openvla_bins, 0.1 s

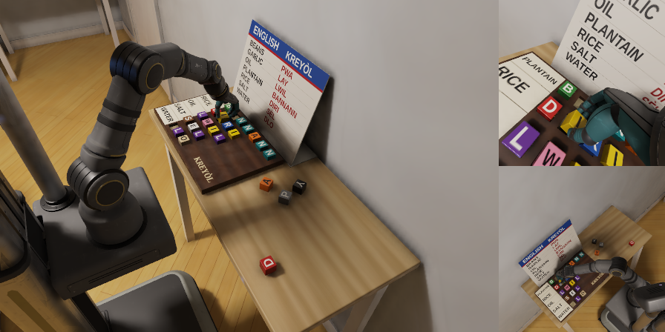R -87 -175 1200, -29 64 72, 85 -17 49, 26, tips 13 20 104, 18 58 105, 3 59 105. Base. Camera 755, 0 -72 -69

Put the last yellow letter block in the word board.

127 128 129 126 133 123 35 128 128 128 128 128 128 128 128 128 128 128 128
